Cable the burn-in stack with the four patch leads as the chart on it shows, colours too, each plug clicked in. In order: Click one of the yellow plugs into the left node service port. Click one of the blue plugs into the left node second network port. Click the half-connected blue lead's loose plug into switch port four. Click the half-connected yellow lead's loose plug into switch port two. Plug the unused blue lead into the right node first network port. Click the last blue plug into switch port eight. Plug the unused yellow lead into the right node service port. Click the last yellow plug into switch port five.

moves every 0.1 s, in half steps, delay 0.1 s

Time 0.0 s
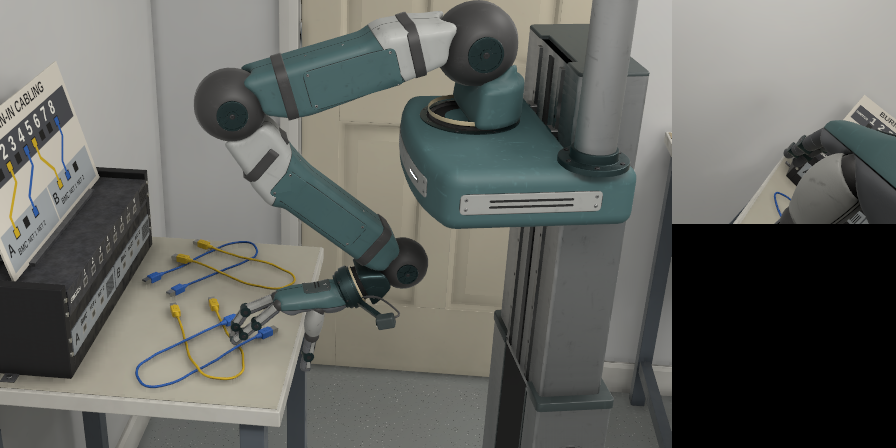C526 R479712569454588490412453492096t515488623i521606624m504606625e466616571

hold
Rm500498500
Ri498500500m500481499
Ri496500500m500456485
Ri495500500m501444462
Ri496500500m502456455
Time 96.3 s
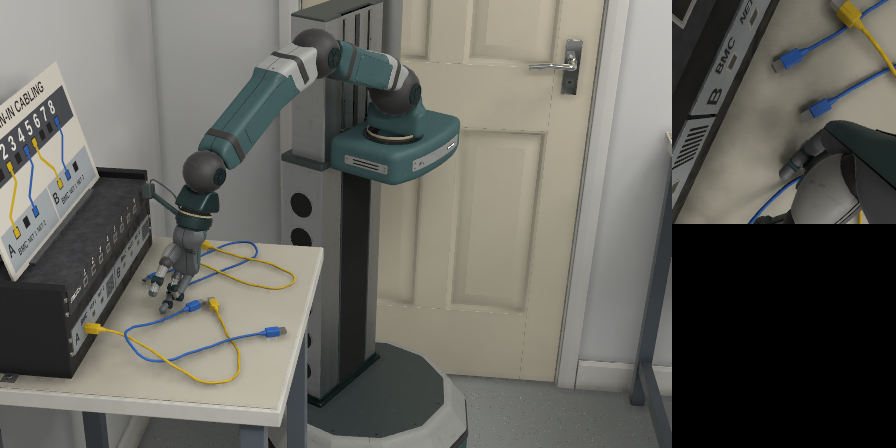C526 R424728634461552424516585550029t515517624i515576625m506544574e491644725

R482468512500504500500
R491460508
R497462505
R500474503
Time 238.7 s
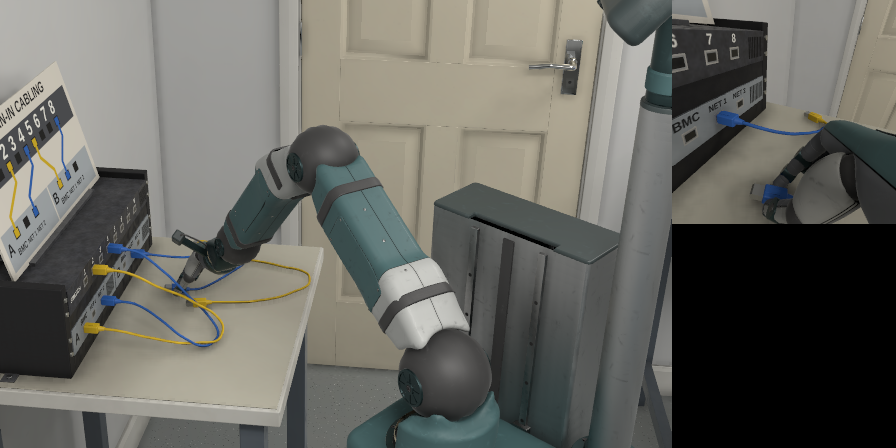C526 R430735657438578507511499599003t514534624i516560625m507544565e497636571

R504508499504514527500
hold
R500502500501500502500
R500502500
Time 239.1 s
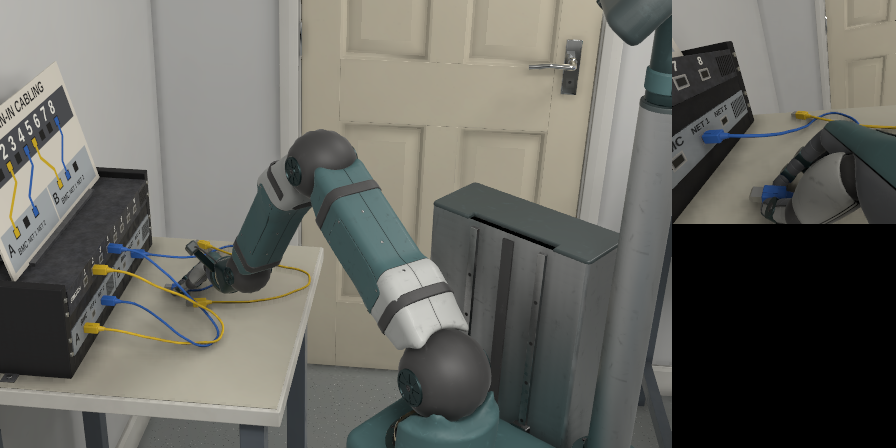C526 R431736657424563517522500598004t516534624i516560625m507544565e497638572

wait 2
Rt501506498i501492498m500500501
Rt501513496i502486495
R500496500t502520493i503479492
R500490500t502521492i503478491m500500498
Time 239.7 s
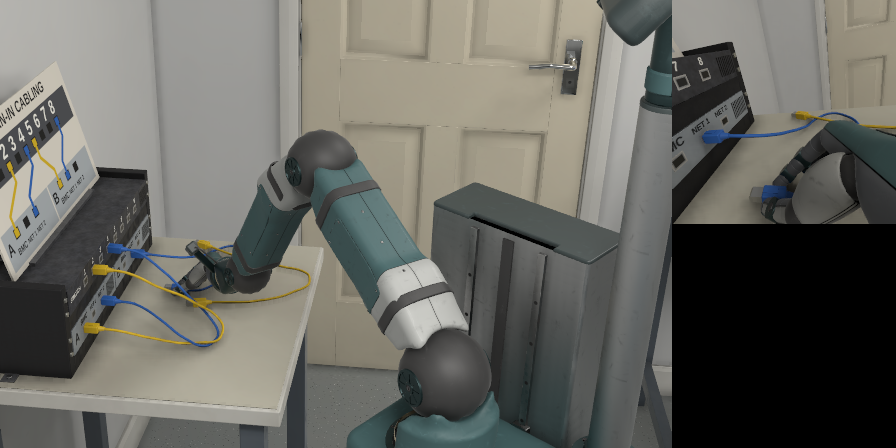C526 R431736657424563517522500598003t516534624i516559625m507544566e497638572

R500480500m500501498
R500468500m500501498
R498436504499498493500m500501498
R495406509497494487500
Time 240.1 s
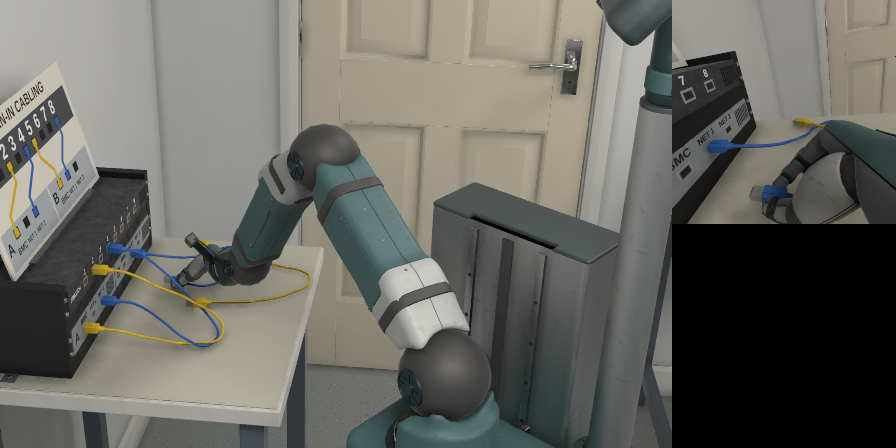C526 R431730657425563517522500598002t515535624i516559625m507545564e498635571

R491396520497492484500
R486402537496492483500
R480428565496494483500
R475456584496494483500
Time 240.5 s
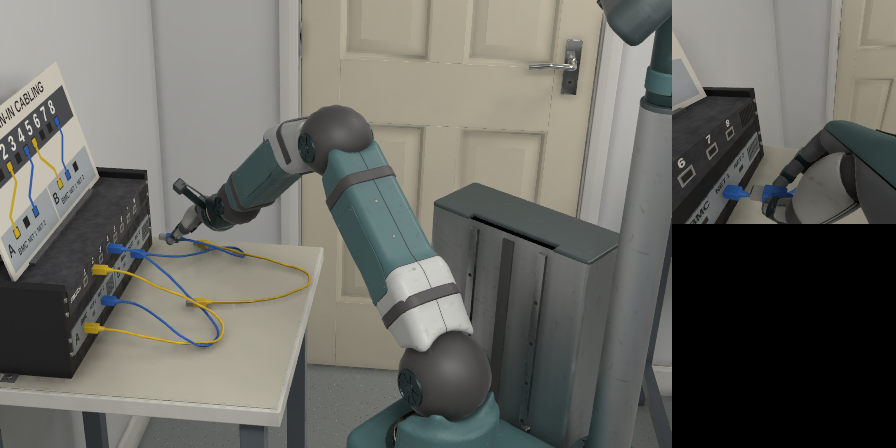C526 R428709663432572512517499599003t515535624i516559625m507545563e502626565

R468478582497494487500
R465490564498494491500
R463498537501496494500
R466504515502496499500
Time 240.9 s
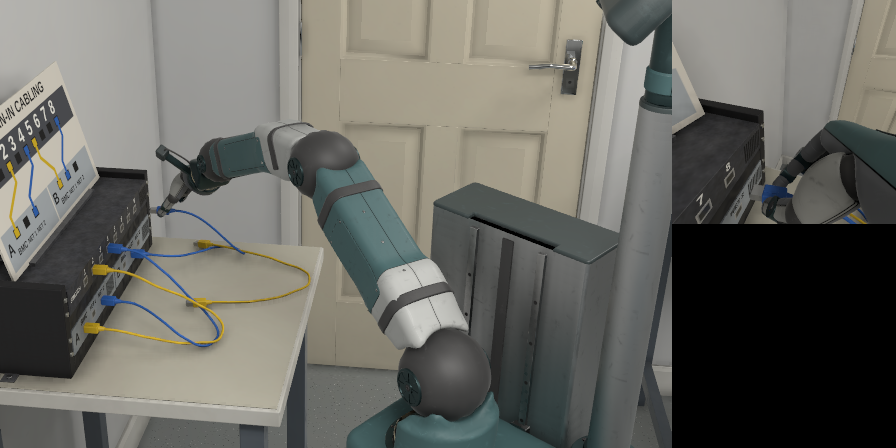C526 R421705678439579507512500599002t515535624i516559625m507545563e498638573

R478504505
hold
hold
hold
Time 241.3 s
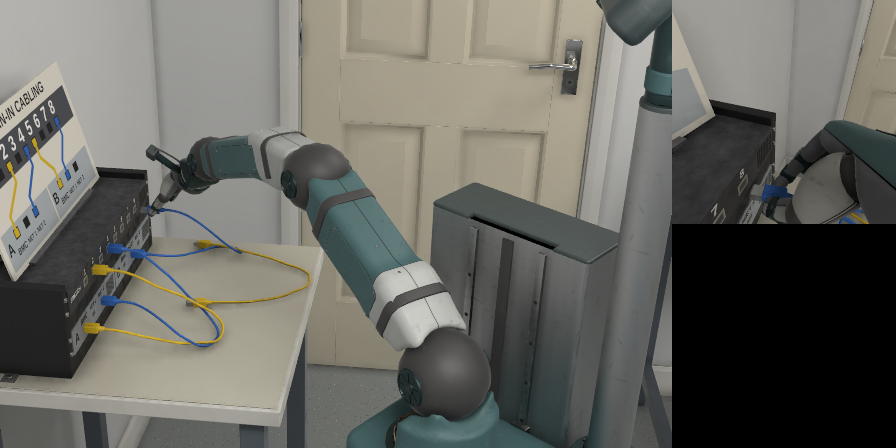C526 R417706679439579507511500599002t516535624i516559625m507545563e495644575

R500500500
R497502503498506507500
R495504504498510514500
R494504502499508511500
R496500501
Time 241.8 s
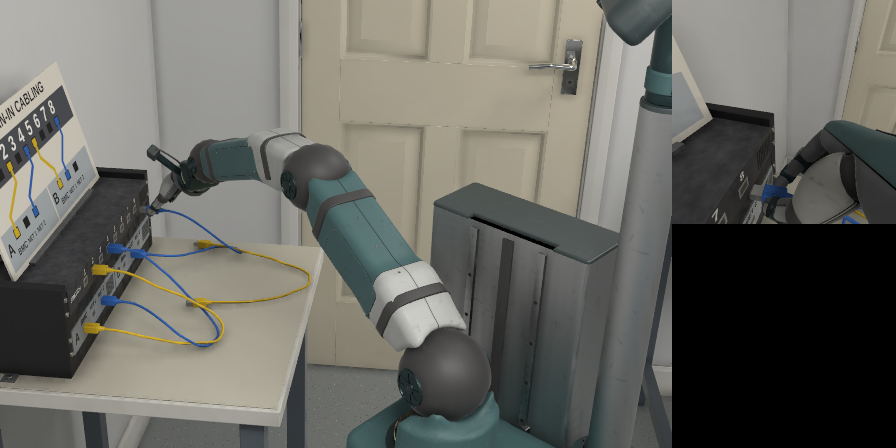C526 R417706680435576508515501599002t516535624i516559625m507545563e495644575

R496498501
R494498499
R494498499500500500500
R494498499
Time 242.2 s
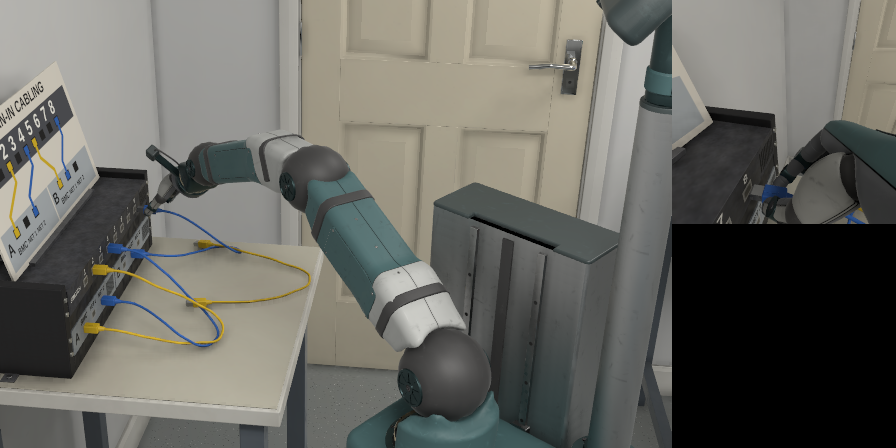C526 R416706680434574509516502599002t515535624i516559625m507545563e495645575

R496500501
R497502503
R498502504499500498500
R500502503496502498500
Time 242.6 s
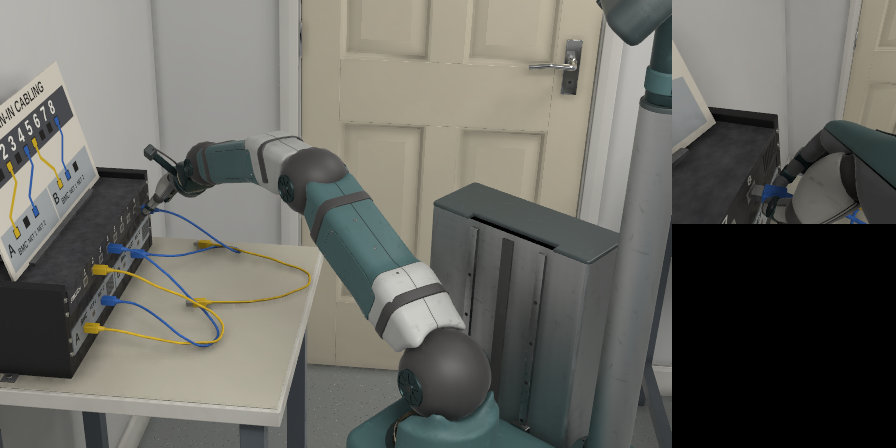C526 R414706680434574509515502599002t515535624i516559625m507545563e494646576

R500500503492502499500
R498500501492504499500
R497500500492502499500
R497498500494502499500
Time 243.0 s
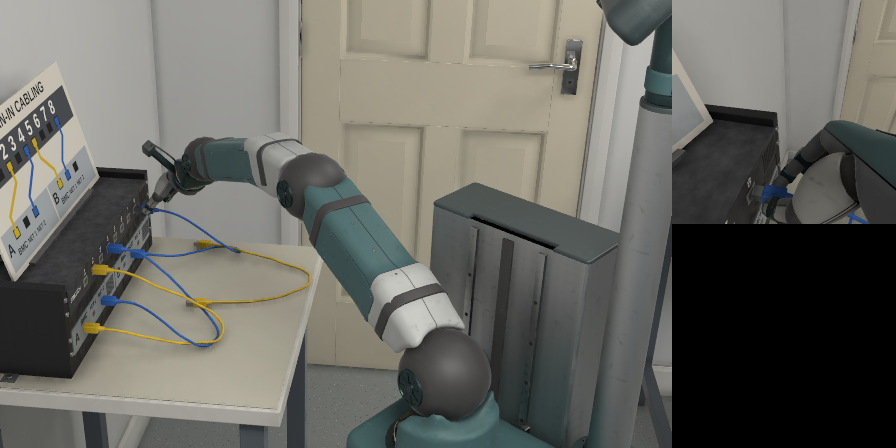C526 R414706681435575506517506598003t515535624i516559625m507545563e494648577

R497496497500500500500
R496496495508496501500
R495498494514494502500
R497498493520492502500
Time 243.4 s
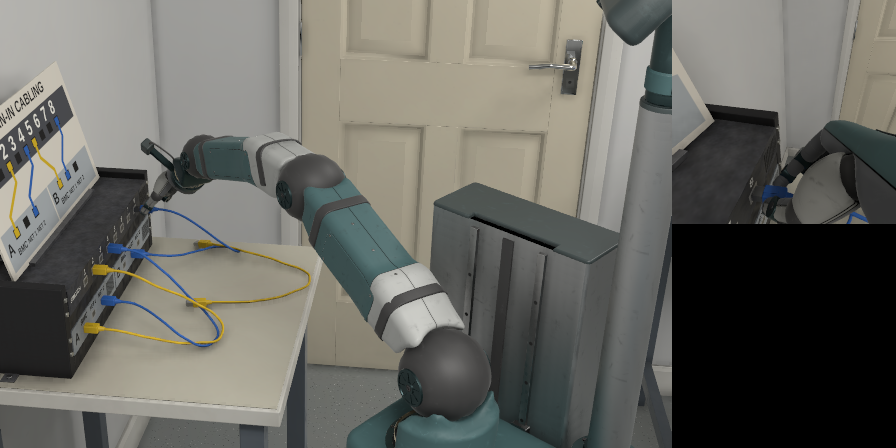C526 R414706680435575506517507598002t515535624i516559625m507545563e494648576

R495498494518494503500
R492500496511496501500
R492500499496500498500
R492500499480506498500
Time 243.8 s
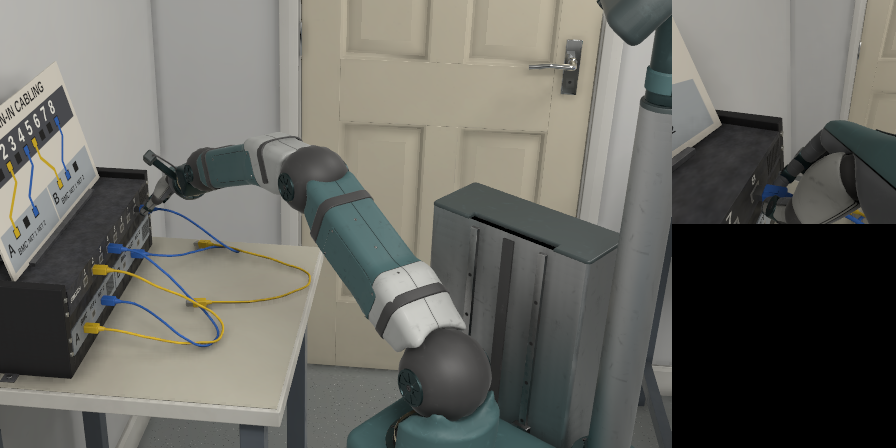C526 R413706680433573512513496599002t516535624i516559625m507545563e494645575

hold
R492498496500500500500
hold
hold
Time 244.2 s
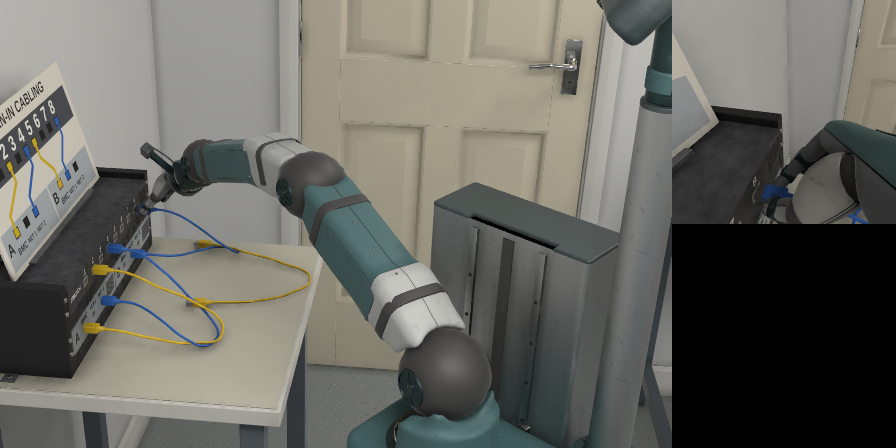C526 R413706680434575508515503599002t515535624i516559625m507545563e494647576

hold
R493500495
R495500494503498500500
R495500494500500500500
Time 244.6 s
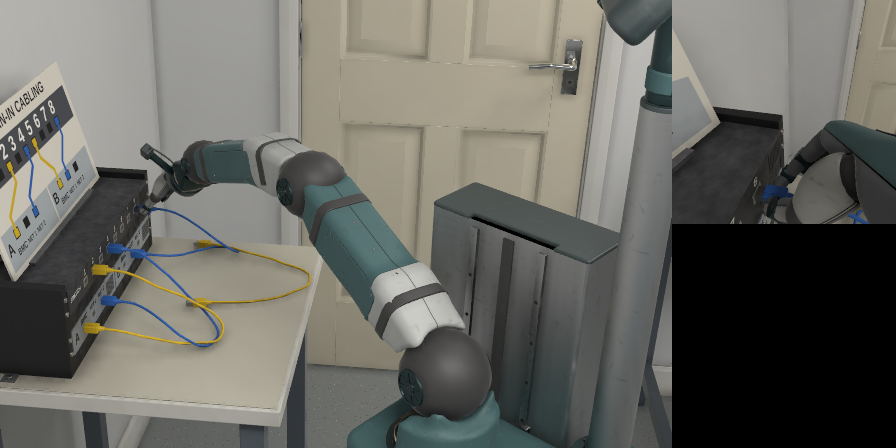C526 R413706680434575508515503599002t515535624i516559625m507545563e494647576

R495500497490504500500
R493500495484506500500
R495498497486504498500
R493500495496500498500
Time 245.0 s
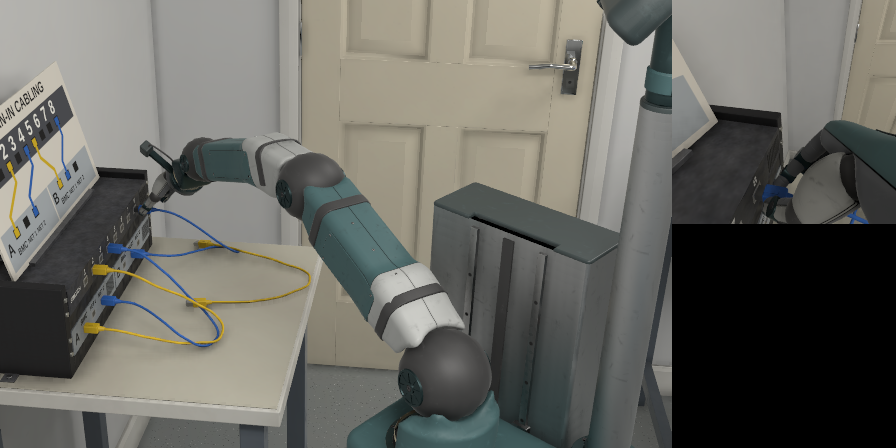C526 R413706680434575505517508598002t515535624i516559625m507545563e493648576

R493500495511494501500
R493500495522490502500
R493502495528490503500
R493500495524492501500
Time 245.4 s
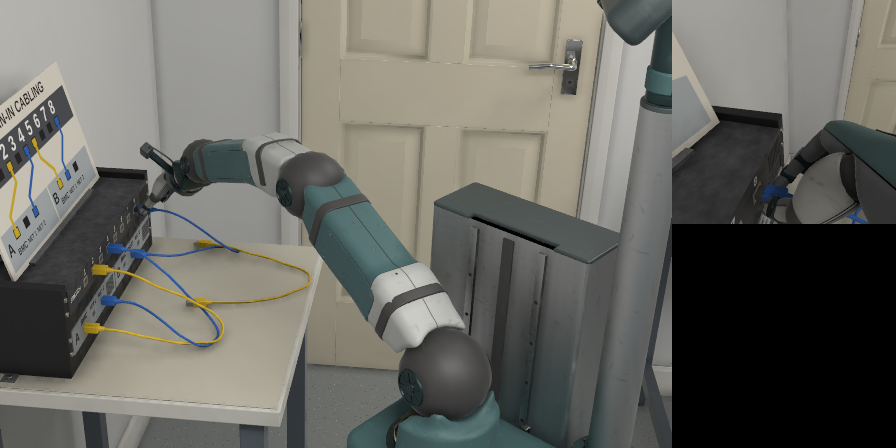C526 R413706680434575508514502599002t515535624i516559625m507545563e494647576

R493500495506498501500
R492500496492502499500
R492498496486504498500
R493498498487504500500
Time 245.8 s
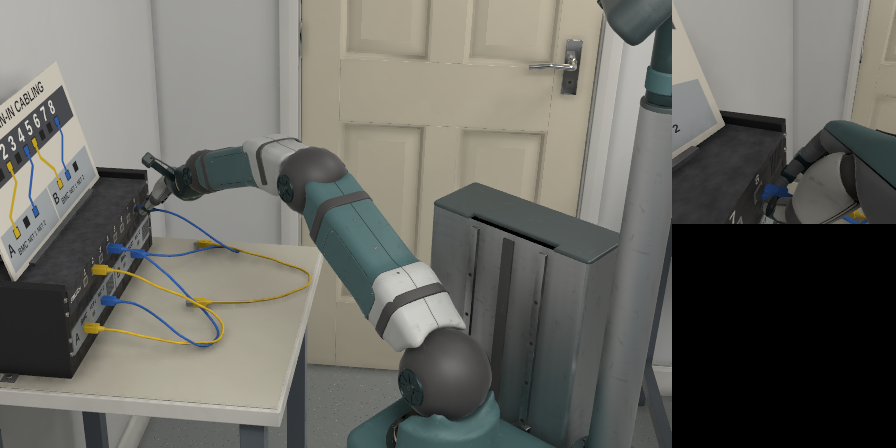C526 R413706680433573512512494599002t516535624i516559625m507545563e494646575

hold
hold
R496500495t502517494i503482493
R499500496t501507498i501492498
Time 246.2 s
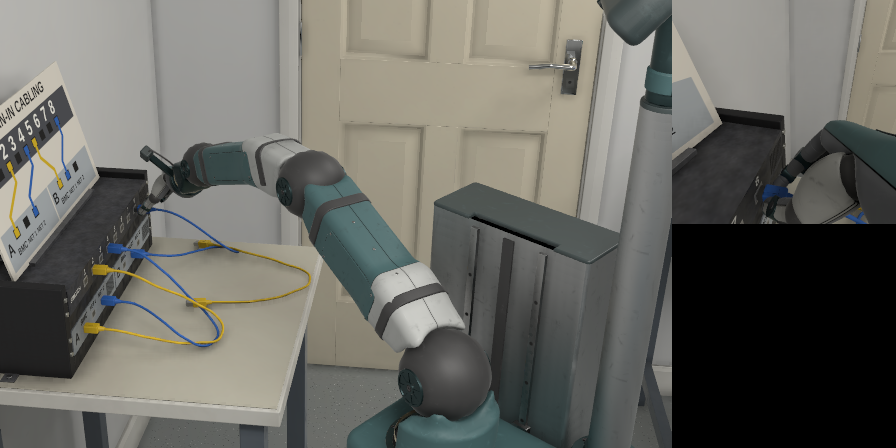C526 R412706680434574509514501599002t515535624i516559625m507545563e493647576

Rt500499500i500501500
Rt500497500i500503500
Rt500497500i500503500
R500500497
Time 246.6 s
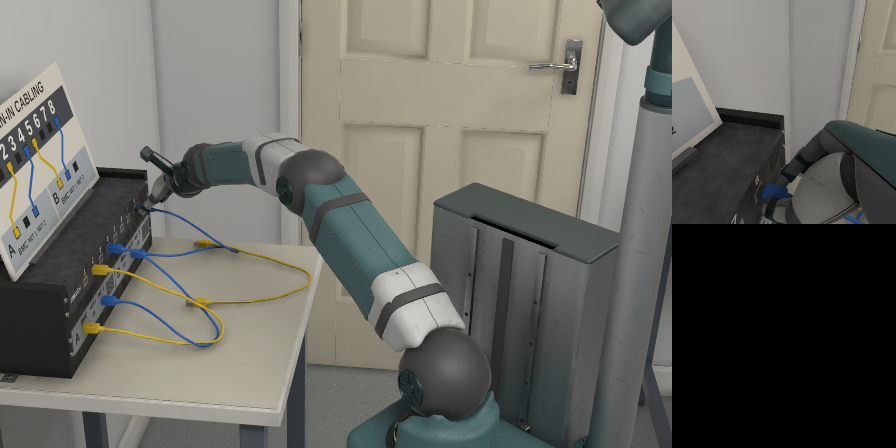C526 R412706680434574509514501599005t516533624i515561626m507545563e494646575

R512500498500502500500
R523502497
R526502497500502500500
R524500498500502500500
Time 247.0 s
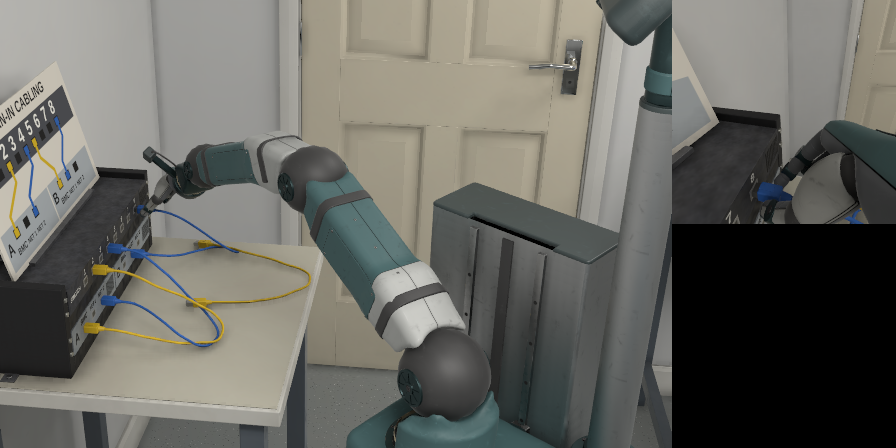C526 R415706679434574509515501599008t516532624i516563626m507545563e495644575

R517500499t500499500m500500502
Ri500501500m500501504
Rt500498501m500499505
Rm499498507
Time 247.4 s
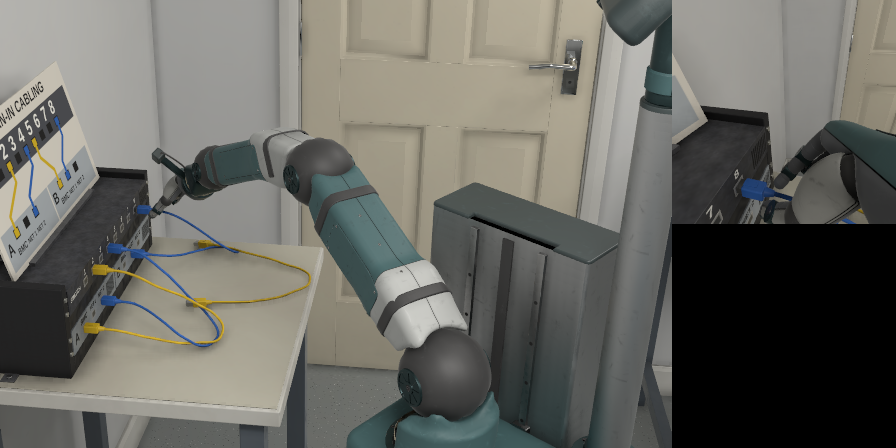C526 R418706679434574510516500599008t516531624i516563626m507545563e496642574

Rt499504501i500494500m499498508
R500500500t499506500i500494500
Rt499507500i500494500m500500504
Rt500507500i501494500
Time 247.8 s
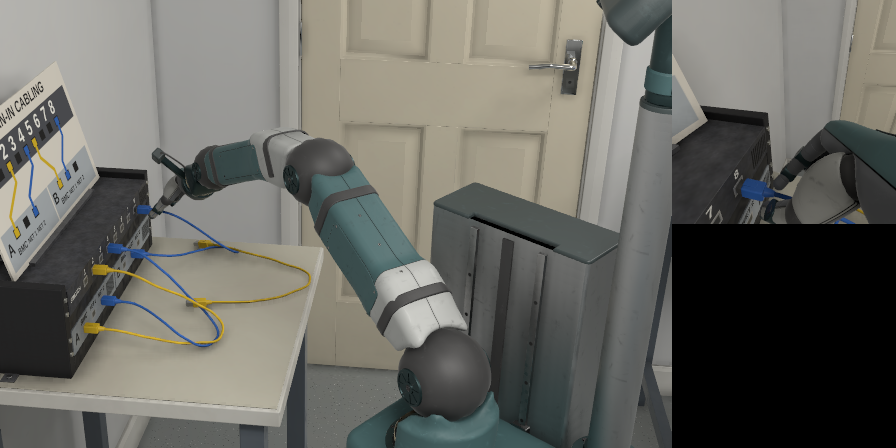C526 R418706679434574510516501599004t515533625i516560626m506543573e496642574

Ri501494500
Rt501506500i501494500
Rt500507499i501493499
Rt500508499i501493498
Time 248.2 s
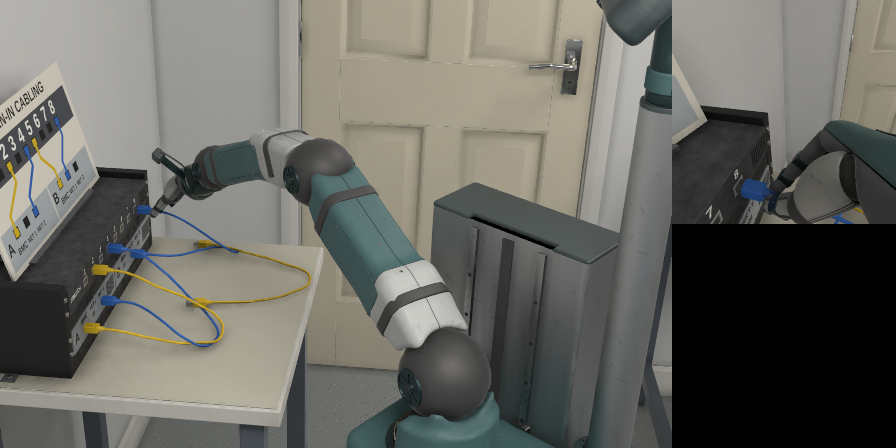C526 R418706679434574510516501599000t515538625i516555626m506543574e496642574

R498500501i500495499
R496500501t500508497i501492497m500500499
Rt501511496i502486496m500500497
R493500501t502514494i503482494
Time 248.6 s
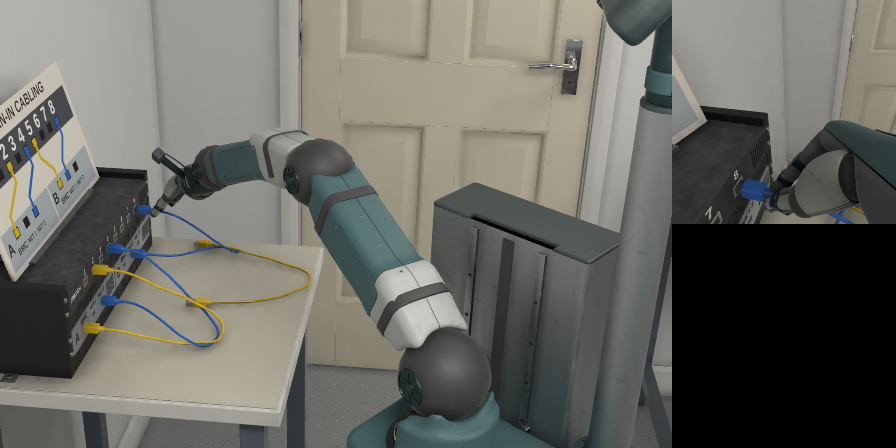C526 R418706679434574510516501599000t515541626i516556627m506543574e496642575

R487500500m500500497
R484500500500498500500m500500497
R483500498m500500497
R484500500m500500497
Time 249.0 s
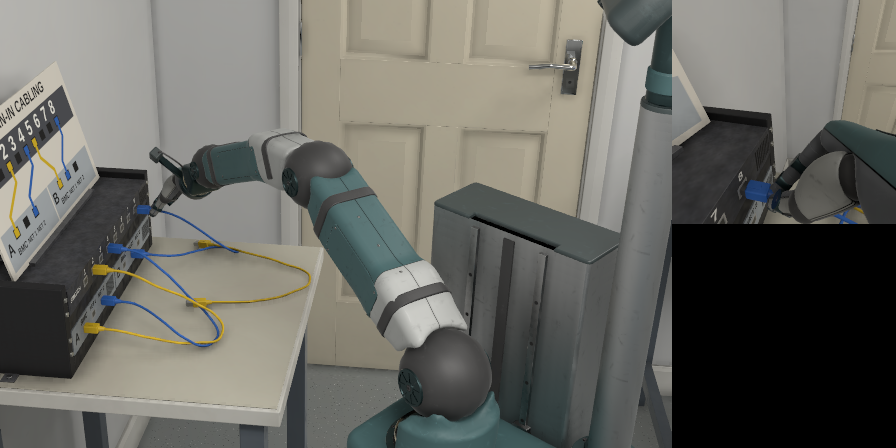C526 R417706680434574510515501599000t512542624i516552626m506544571e495643575

R483502501500498500500m500500497
R480500498m500500497
R478498495m500500497
R476500496t505512496m500500497
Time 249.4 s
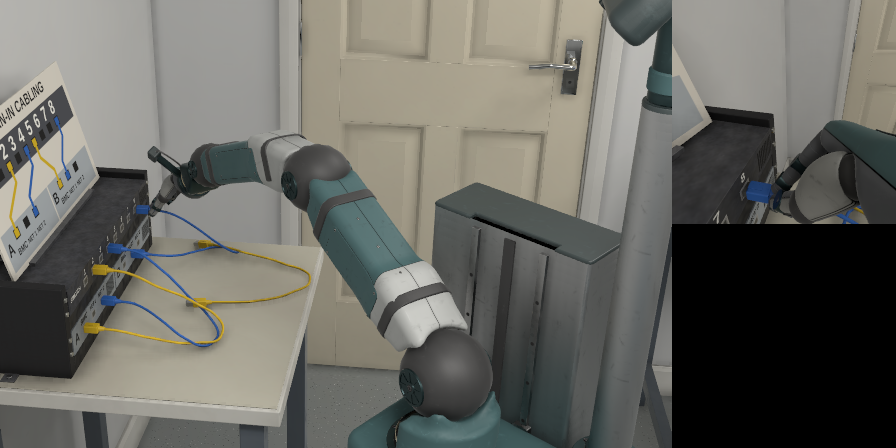C526 R416706680434575509515501599000t511542624i516552626m506544567e495644575

R479502499
R479502499m500501498
hold
hold
R475500494m500501499
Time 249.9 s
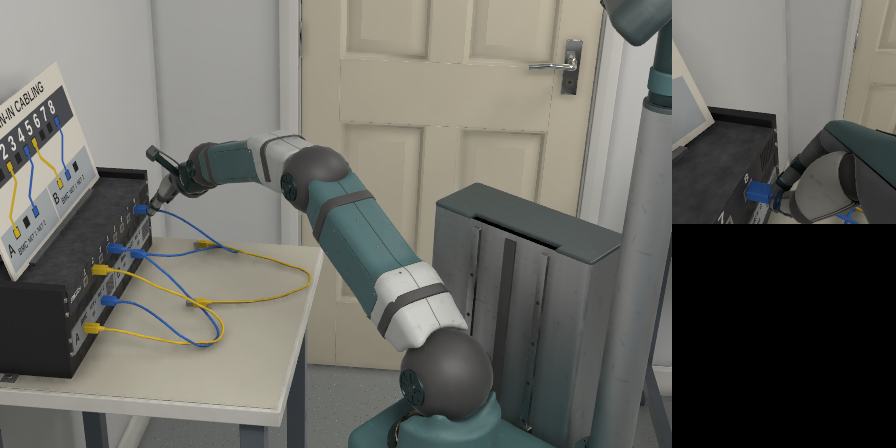C526 R415706680434575509515501599000t510542624i517552626m506545563e495645575

R474500493501496502500
R475504494
hold
R475502497500498500500
R476500499
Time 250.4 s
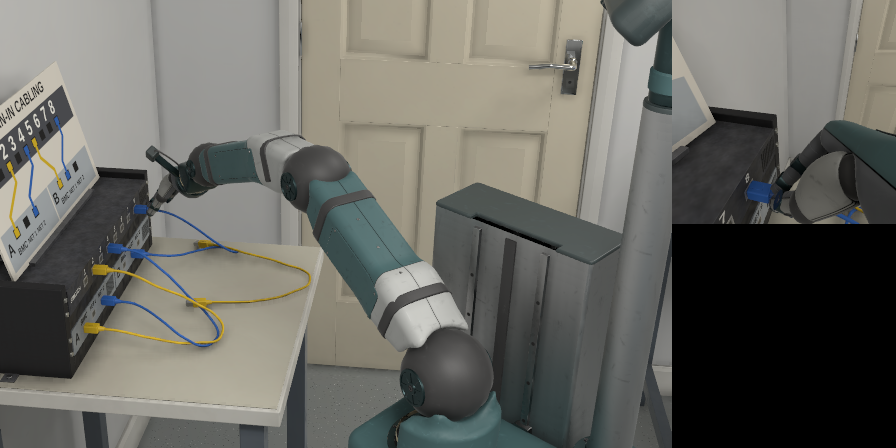C526 R415706680434574509515501599000t510542624i516552626m506545562e495645575

hold
R476502496
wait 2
R481502495t506510497i502489496m500499501
R486502496t505500499i500498498m500499505
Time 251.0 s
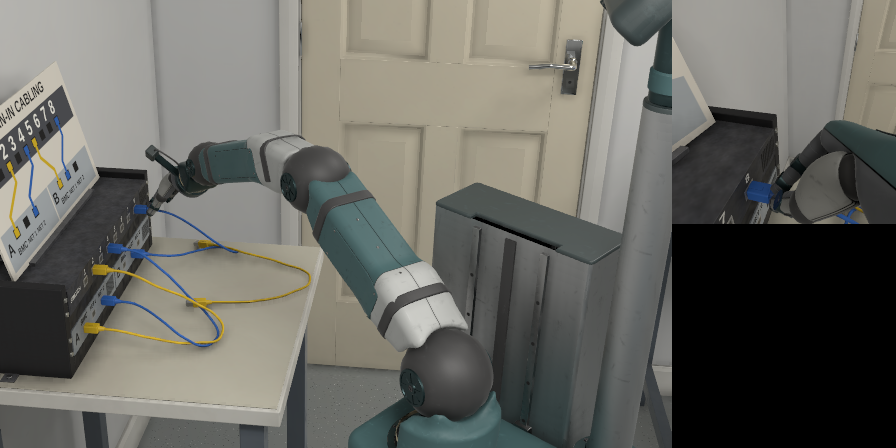C526 R415706680434575509515501599000t510542624i516552626m506545562e494645575

R492502496501500502500t505490500i499510500m500498510
R495502497t505486501i499514500m500500508
R496500495t505486501i498517499m500500506
R505492496500500500500t501492501i499515499
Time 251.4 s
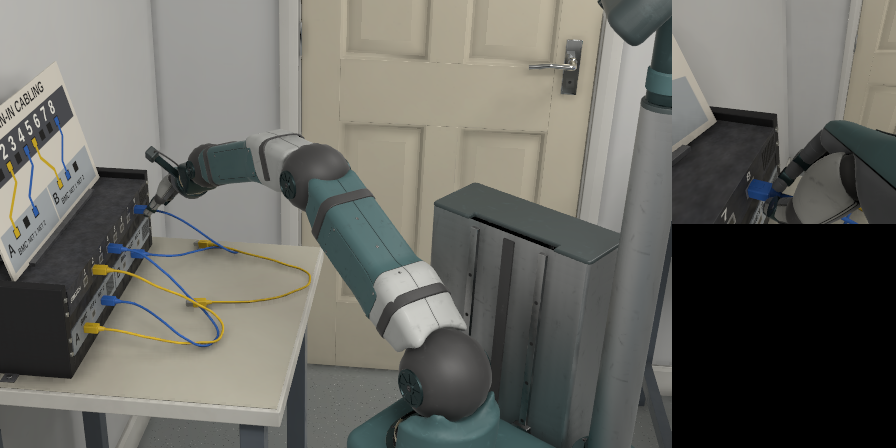C526 R415706679434574509515501599003t515533624i516558625m506544571e495644575

R528466490500500497500t500498500i499512499m500500502
R556446480499500493500i500502500
R562454455500490477500i500497501m500500501
R553480435500476464500i500495501
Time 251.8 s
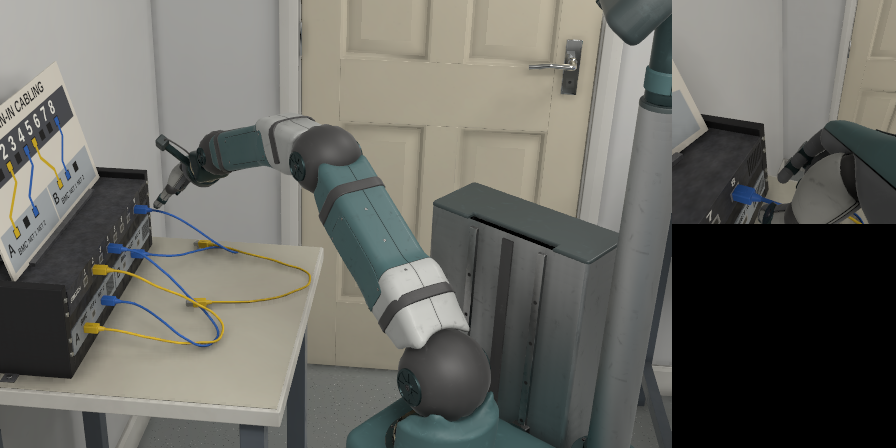C526 R421700677436576510515500599014t515528624i515571624m506544573e499636572

R540496429497472461500
R532498438496474467500
R518500462498482478500
hold
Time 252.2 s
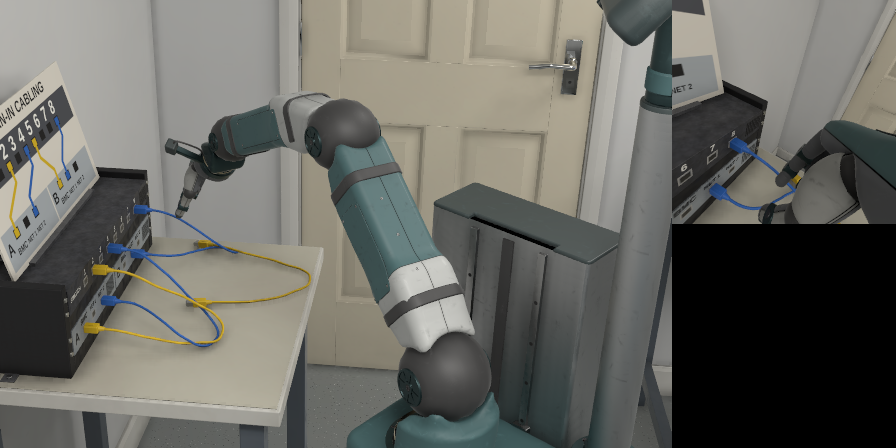C526 R432697663455589500497499600012t515528624i515566625m506544574e504623564

hold
hold
R520532474
R541566449500502500500
